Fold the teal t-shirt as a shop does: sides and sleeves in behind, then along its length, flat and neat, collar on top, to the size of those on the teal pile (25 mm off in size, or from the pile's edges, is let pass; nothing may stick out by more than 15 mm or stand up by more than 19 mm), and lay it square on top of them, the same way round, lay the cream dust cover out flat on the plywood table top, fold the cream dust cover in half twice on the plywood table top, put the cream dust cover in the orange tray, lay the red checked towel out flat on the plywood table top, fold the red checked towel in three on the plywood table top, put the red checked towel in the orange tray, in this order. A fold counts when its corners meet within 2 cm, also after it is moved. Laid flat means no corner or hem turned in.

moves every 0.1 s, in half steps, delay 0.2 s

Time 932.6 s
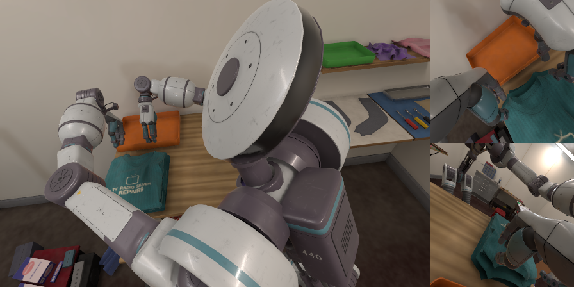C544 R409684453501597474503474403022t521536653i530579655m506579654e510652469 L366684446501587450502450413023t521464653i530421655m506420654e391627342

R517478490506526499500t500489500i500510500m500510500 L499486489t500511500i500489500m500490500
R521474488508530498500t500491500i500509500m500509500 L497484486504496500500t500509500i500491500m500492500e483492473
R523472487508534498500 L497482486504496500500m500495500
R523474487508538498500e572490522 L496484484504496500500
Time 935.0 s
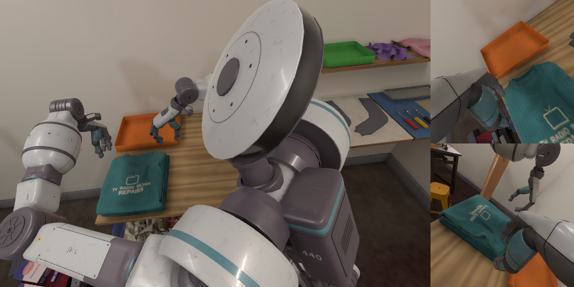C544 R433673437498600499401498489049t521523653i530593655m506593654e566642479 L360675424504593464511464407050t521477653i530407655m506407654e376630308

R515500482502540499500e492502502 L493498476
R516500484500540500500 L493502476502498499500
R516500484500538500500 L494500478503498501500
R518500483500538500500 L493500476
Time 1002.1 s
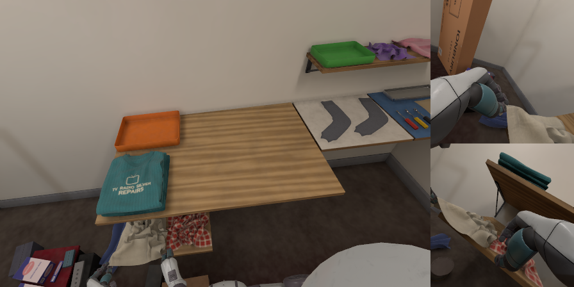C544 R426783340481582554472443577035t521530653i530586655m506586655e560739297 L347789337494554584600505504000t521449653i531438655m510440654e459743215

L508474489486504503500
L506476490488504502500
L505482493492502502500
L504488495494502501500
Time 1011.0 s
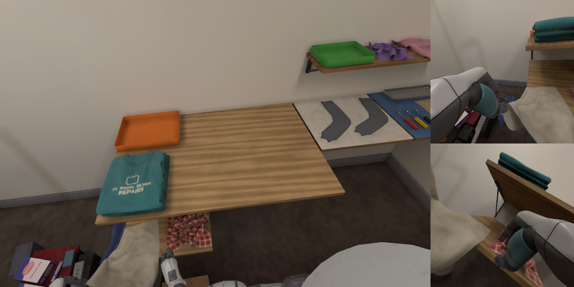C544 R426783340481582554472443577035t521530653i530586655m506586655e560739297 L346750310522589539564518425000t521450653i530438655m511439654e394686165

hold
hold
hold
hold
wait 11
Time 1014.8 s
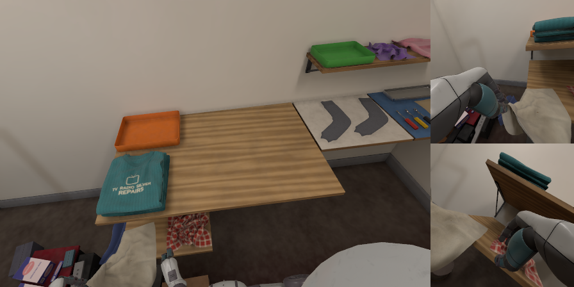C544 R426783340481582554472443577035t521530653i530586655m506586655e560739297 L346750310522589539563518425000t521450654i530438655m511439654e394686165

hold
hold
hold
hold
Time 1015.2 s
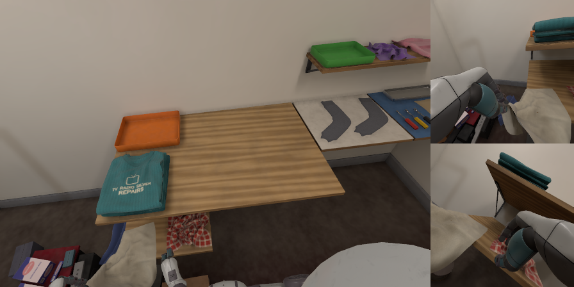C544 R426783340481582554472443577035t521530653i530586655m506586655e560739297 L346750310522589539563518425000t521450654i530438655m511439654e394686165

L500500500
hold
hold
hold
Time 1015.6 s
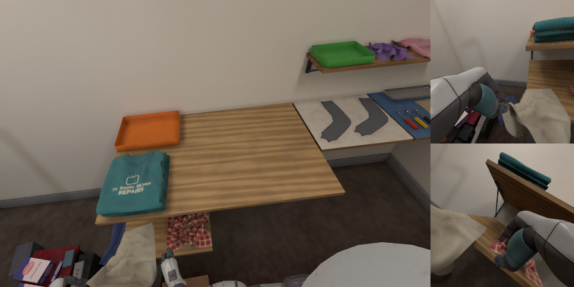C544 R426783340481582554472443577035t521530653i530586655m506586655e560739297 L346750310522589539563518425000t521450654i530438655m511439654e394686165

hold
hold
hold
hold
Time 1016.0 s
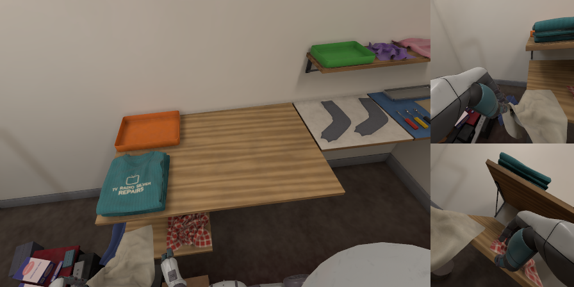C544 R426783340481582554472443577035t521530653i530586655m506586655e560739297 L346750310522589539563518425000t521450654i530438655m511439654e394686165

hold
hold
hold
hold
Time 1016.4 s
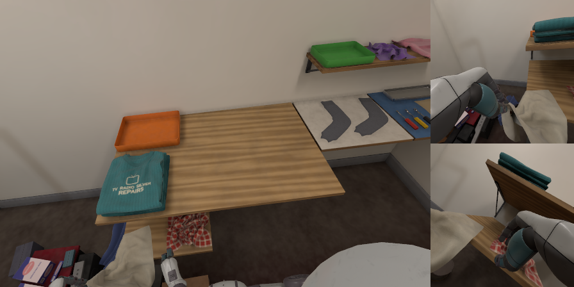C544 R426783340481582554472443577035t521530653i530586655m506586655e560739297 L346750310522589539563518425000t521450654i530438655m511439654e394686165

hold
hold
hold
hold
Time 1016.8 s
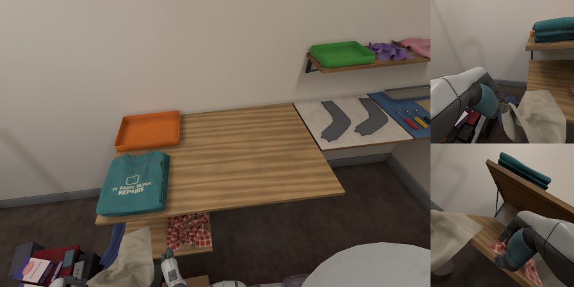C544 R426783340481582554472443577035t521530653i530586655m506586655e560739297 L346750310522589539563518425000t521450654i530438655m511439654e394686165

hold
hold
hold
hold
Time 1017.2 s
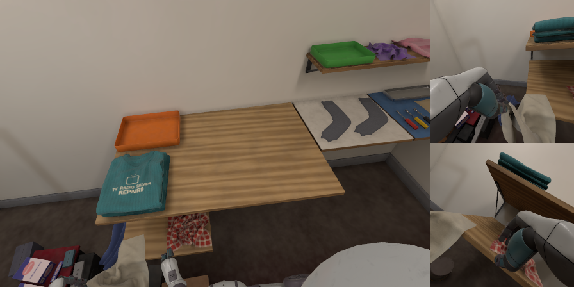C544 R426783340481582554472443577035t521530653i530586655m506586655e560739297 L346750310522589539563518425000t521450654i530438655m511439654e394686165

hold
hold
hold
hold
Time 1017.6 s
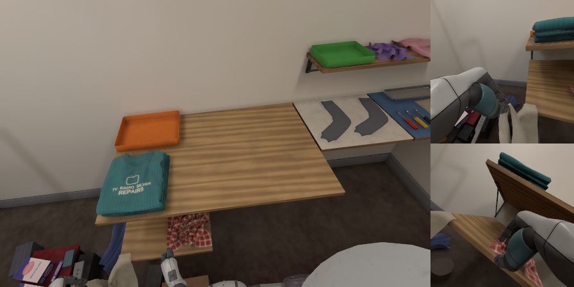C544 R426783340481582554472443577035t521530653i530586655m506586655e560739297 L346750310522589539563518425000t521450654i530438655m511439654e394686165

hold
hold
hold
hold
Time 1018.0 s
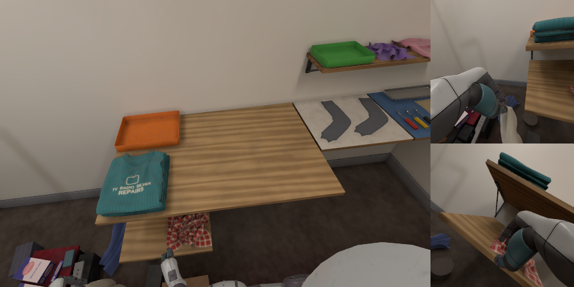C544 R426783340481582554472443577035t521530653i530586655m506586655e560739297 L346750310522589539563518425000t521450654i530438655m511439654e394686165

hold
R498498501 L500498500
R498488501e502504471 L498488501e502496499
R497476504501500502500e503498448 L498476501501500502500e504490500
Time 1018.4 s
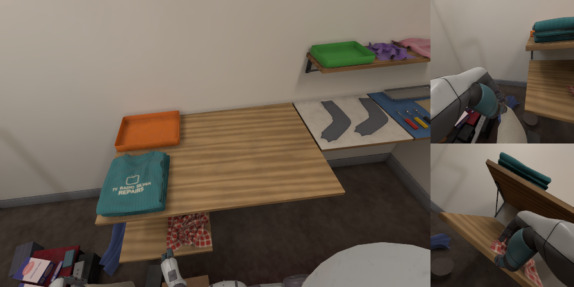C544 R426783340481582554472443577035t521530653i530586655m506586655e560739297 L346750310522589539563518425000t521450654i530438655m511439654e394686165

R498462501e503486436 L498462501e507480501
R499450503e500474443 L501452502e507470501
R500444500e498470444 L499444503e504464500
R498444501e497466454 L500444500e504464500
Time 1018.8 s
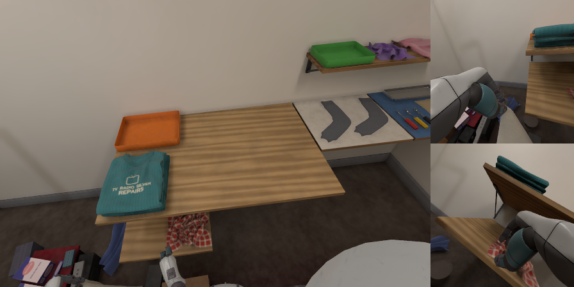C544 R425776340480582554472443577035t521530653i530586655m506586655e560737286 L346742310521589540563519425000t521450654i530438655m511439654e395682165

R499448503e496464461 L498446501500500500500e504462500
R499454503503500501500e497460470 L498454501e505464502
R498454501e496458472 L498456501e505464502
R498454501e495458475 L500454500e505464502
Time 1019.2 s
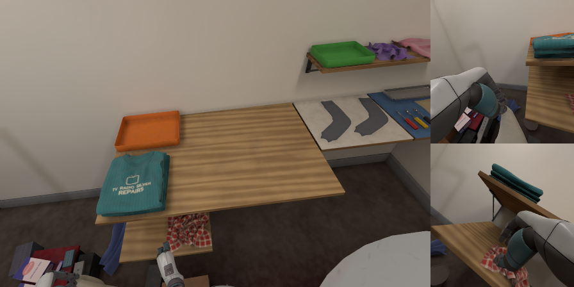C544 R425765341480582554472442577035t521530653i530586655m506586655e560730278 L346731311521589540563519425000t521450654i530438655m511439654e396674165

R499454503e495456475 L501454502e505462502
R501452502e494454473 L501452502e505460502
R500450500e494452473 L500450500501500502500e505460502
R500452500e493452476 L498450501e507460501
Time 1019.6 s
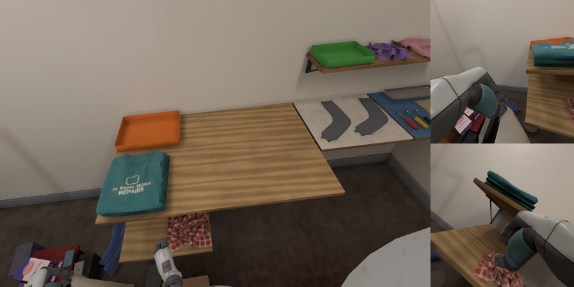C544 R425756341480581555472442576035t521530653i530586655m506586655e559721273 L346722311522589540563519425000t521450654i530438655m511439654e397667165

R500456500e494452478 L500456500e508462502
R498456501e493450479 L500458500e509464504
R500456500e493448474 L500456500e509462504
R500458500e493446474 L500458500e512462505
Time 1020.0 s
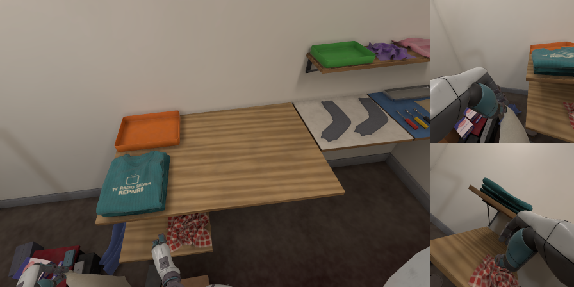C544 R425746341480581555472442576035t521530653i530586655m506586655e558711268 L346712311521589541563520425000t521450654i530438655m511439654e399659166

R502460499e493446472 L501460497e513464507
R503470496e492446470 L501472497e516468507
R503484494e492450470 L503484496497500499500e518474508
R505500493499500498500e492470470 L502502495e516490507
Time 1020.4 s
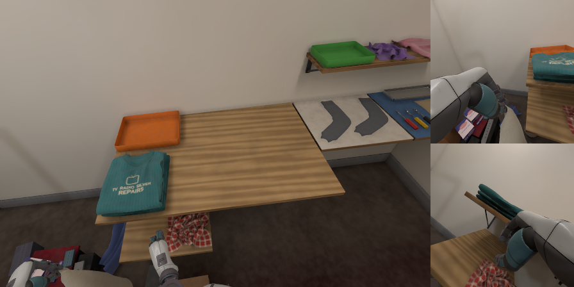C544 R425738341480581555472442576035t521530653i530586655m506586655e556700262 L346704311521589541563520425000t521450654i530438655m511439654e401652167

R505508493e496490477 L503508496497500499500e508502502
hold
L498492501
hold
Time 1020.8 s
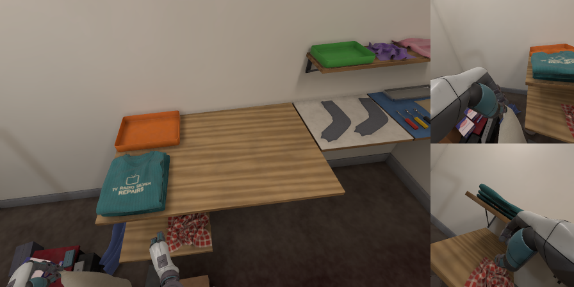C544 R426740339481582554471443577035t521530653i530586655m506586655e556696258 L347706310522589539563517425000t521450654i530438655m511439654e404651168

hold
hold
R498498501
hold
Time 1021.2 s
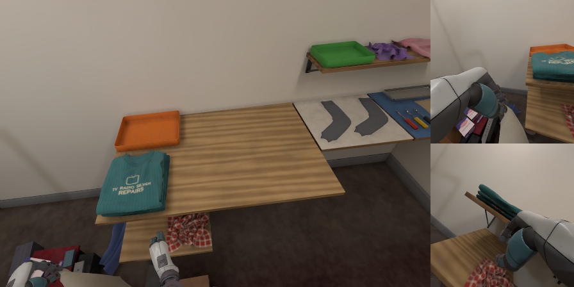C544 R426739340481582554472443577035t521530653i530586655m506586655e556696258 L347705310522589539563518425000t521450654i530438655m511439654e403651168

hold
hold
hold
hold
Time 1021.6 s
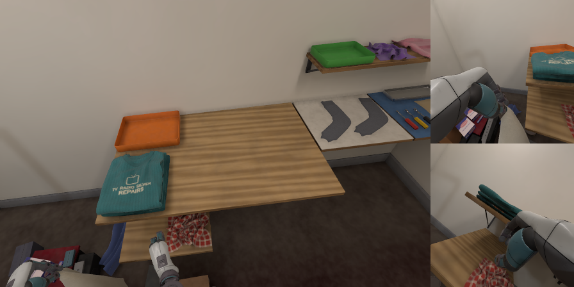C544 R426739340481582554472443577035t521530653i530586655m506586655e556696258 L346705310522589539563518425000t521450654i530438655m511439654e403651168

hold
hold
hold
hold
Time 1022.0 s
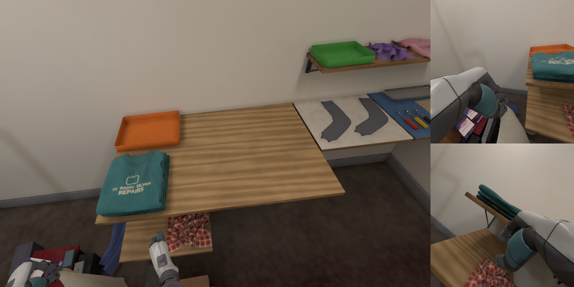C544 R426739340481582554472443577035t521530653i530586655m506586655e556696258 L346705310522589539563518425000t521450654i530438655m511439654e403651168

hold
hold
R507496501499500503500t500498500i500501500m500501500e510504506 L507494501
R517492497496502505500t500495500i500505500m500505500e523506512 L517486502
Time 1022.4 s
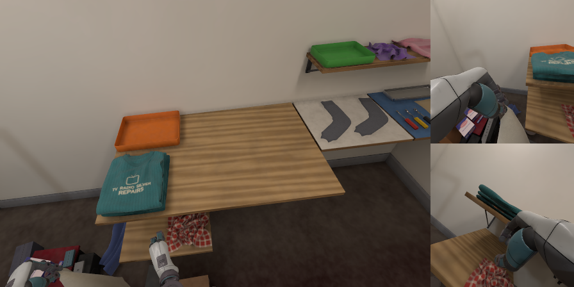C544 R426739340480582554472443577035t521530653i530586655m506586655e556696258 L346705310521589539563518425000t521450654i530438655m511439654e403651168

R529486495493502508500t500493500i500507500m500507500e541508520 L530474504499500503500
R535480492492500511500e552508528 L539464508497498504500
R545480491492500514500e565510530 L548458508496498505500
R549480489490502515500e567512513 L555458508496500505500
